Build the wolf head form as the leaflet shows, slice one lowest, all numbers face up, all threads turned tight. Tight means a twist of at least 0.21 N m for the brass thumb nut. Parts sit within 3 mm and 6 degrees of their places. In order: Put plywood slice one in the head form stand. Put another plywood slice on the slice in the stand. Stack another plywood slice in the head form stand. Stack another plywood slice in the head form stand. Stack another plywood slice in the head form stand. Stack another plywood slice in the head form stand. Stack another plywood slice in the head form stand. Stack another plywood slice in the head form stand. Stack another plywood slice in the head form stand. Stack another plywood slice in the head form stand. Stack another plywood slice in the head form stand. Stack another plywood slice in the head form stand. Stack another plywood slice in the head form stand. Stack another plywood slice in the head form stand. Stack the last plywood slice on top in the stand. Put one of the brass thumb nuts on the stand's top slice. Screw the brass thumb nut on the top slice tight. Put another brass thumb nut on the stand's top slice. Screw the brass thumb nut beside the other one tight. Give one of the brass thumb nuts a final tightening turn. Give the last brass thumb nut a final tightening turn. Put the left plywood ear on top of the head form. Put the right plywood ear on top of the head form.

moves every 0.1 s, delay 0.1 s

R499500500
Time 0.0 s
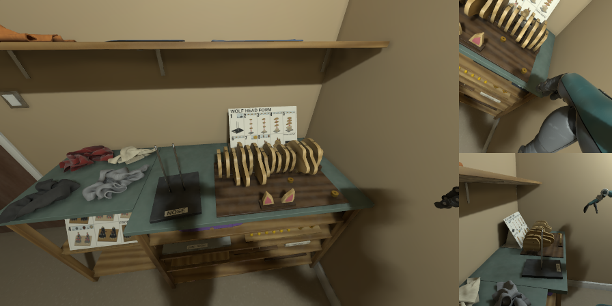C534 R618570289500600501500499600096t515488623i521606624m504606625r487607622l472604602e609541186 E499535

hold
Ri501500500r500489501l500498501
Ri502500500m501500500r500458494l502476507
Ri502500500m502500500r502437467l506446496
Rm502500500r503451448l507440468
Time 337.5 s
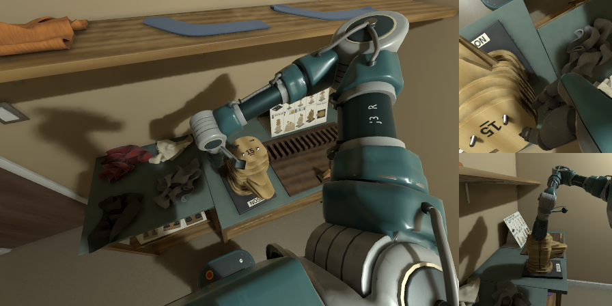C553 R501610334552557564448580471025t515520626i516576628m506544589r490540566l479539559e557527327 E480553

Rt501476497i506523497m501551527
Rt500485496i505512497m502537507
Rt500493498m502517500
hold
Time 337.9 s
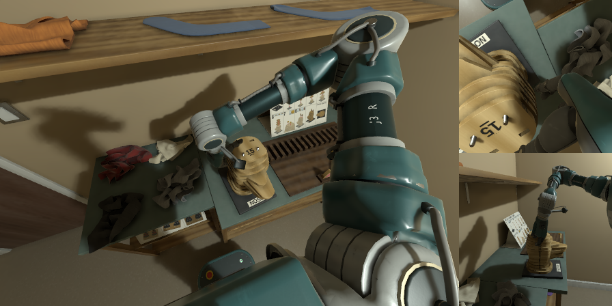C553 R501610334552557564448580471096t515490623i523603625m506601626r490540566l479539559e558527327 E480553

hold
hold
R501489499t500507502i500499500m500497500
R504477500499501501500t500512502i500494500m500492500
R509465502497501503500t500511501i500492500m500489500e527485486
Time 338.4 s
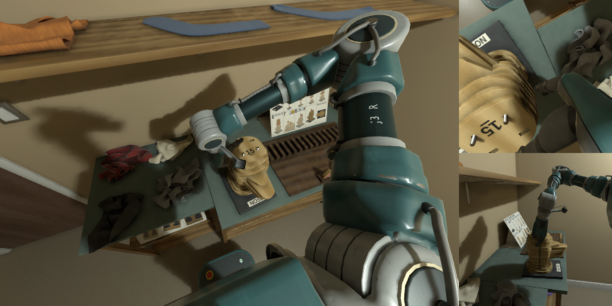C553 R501609334552557564448580470096t515489623i523601626m506606625r490540566l479539559e558527326 E480553

R516458504495502505500t500511500i500493499m500489500e539486480
R527461508492503508500t499509499i500492499m500488500e554497473
R536470511489504510500t499510500i500491500m500488500
R541482513488504512500t500511500i500489500m500488500
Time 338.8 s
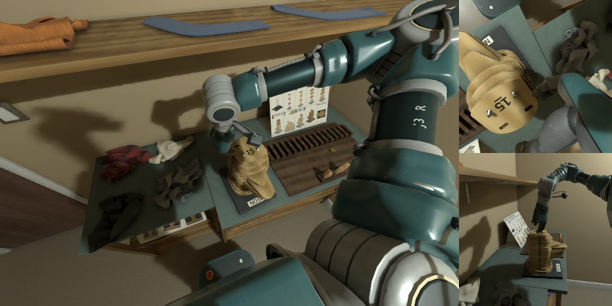C553 R508593337548565558441573466071t515505625i523590626m506592626r490540566l479539559e575522318 E480553

R541491514487504512500t500511500i500489500m500488500
R541496514487504512500t500510500i500489500m500489500
R541498513487504512500t500503500i500495500m500495500
R542499513488505513500t500502500i500496500m500496500
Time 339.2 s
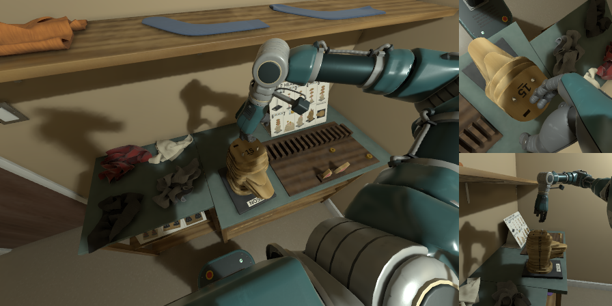C553 R525588342537583541427554458044t515517625i523576626m506576626r490540566l479539559e597533304 E480553

R543499513488505513500m500499500
R543499514487504512500t501507499i500494499m500495499r500500499l500500499
R542501514487504512500t500501500i500499500m500499500r500500501l500500501e510509486
R541511514488504512500t500501500r500500501l500500501
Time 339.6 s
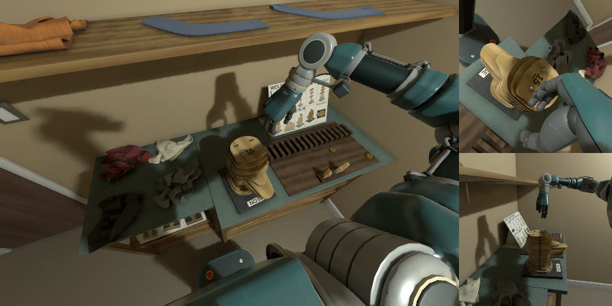C553 R543589348521595523416530455036t515520624i523571626m506572625r490540566l479539559e607543294 E480553

R539521512489504511500
R531535509491503509500
R521545506494502506500
R511551503496501503500
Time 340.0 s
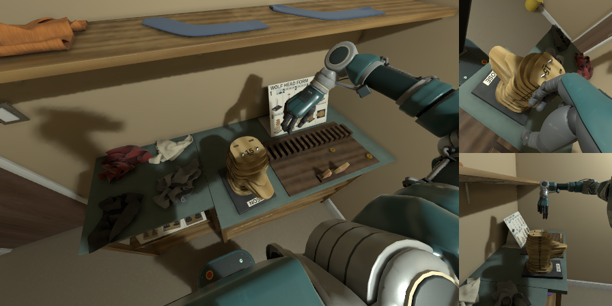C553 R559598353505600506410507456035t515521624i523572626m506572625r490540566l479539560e609546291 E480553

R504552500
R502552499500500500500
R502552499500500501500
R502553499
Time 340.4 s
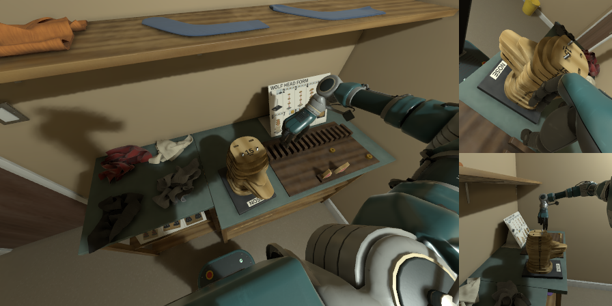C553 R563621354502600501410503457035t515521624i523572626m506572625r490540566l479539560e607549294 E480553

R502553499500501501500
R502551499
R501547499500500501500
R500538499e488519512
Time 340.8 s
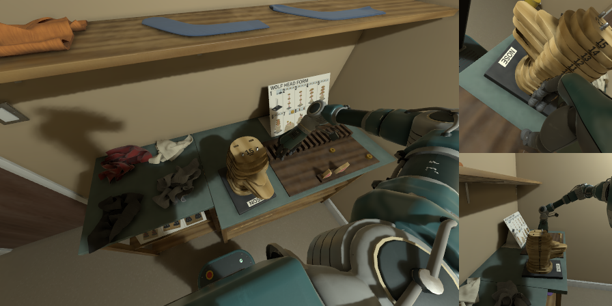C553 R564644354501600500409501458035t515521624i523572626m506572625r490540566l479539560e602554301 E480553

R500528499500500500500e491519508
R500514498e495511504
Re498504502
R500499499
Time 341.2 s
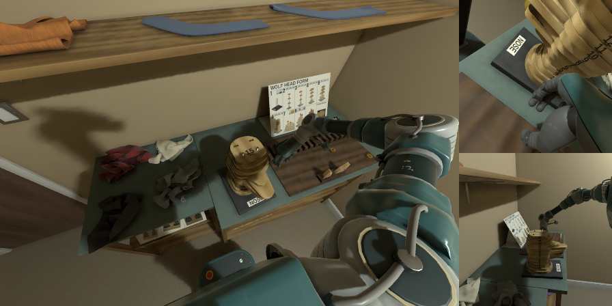C553 R564656354500600499410500457035t515521624i523572626m506572625r490540566l479539560e599560304 E480553

hold
hold
hold
R499499498 B500498500
B499494500
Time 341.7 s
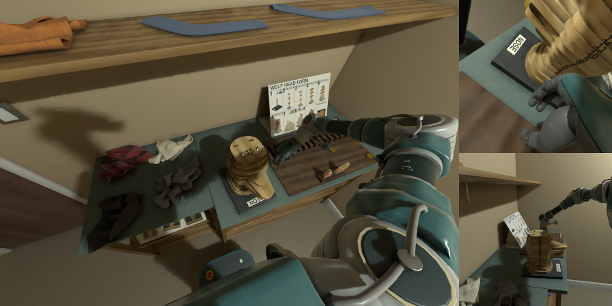C553 R565656354501600500410500457035t515521624i523572626m506572625r490540566l479539560e599560304 E480553

B498490500
B497486500
B496482500
B495478500
